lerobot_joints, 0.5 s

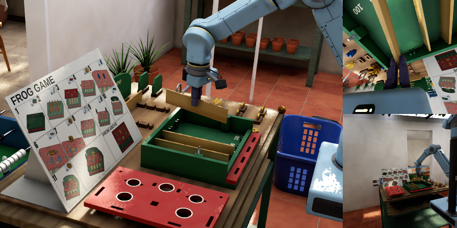R joints -25 28 -12 100 -10 62 9, 543 140 150, 1 -1 -100, 26 96 0, 5. Torso joints 532. Camera 147 1438 730, 31 -85 -42, -93 -36 5
{"j1.pos": -25.0, "j2.pos": 27.9, "j3.pos": -12.0, "j4.pos": 99.6, "j5.pos": -10.3, "j6.pos": 62.1, "j7.pos": 9.0, "grip.pos": 7, "t1.pos": 532.0}

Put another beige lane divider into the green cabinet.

{"j1.pos": -26.0, "j2.pos": 26.9, "j3.pos": -7.5, "j4.pos": 110.2, "j5.pos": -8.6, "j6.pos": 50.2, "j7.pos": 3.1, "grip.pos": 0, "t1.pos": 532.0}
